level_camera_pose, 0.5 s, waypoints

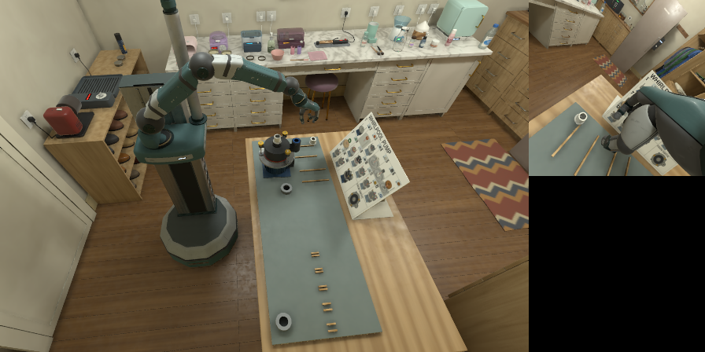R 210 823 1001, -2 100 -1, 99 2 15, 23, tips 15 20 124, 15 74 125, 7 44 74. Base. Camera 1921, 0 78 63, 100 0 0
R552706500498600499599502515023t500500500i500500500m500500500 B500500500

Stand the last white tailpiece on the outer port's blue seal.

R565728511499600500598501519023
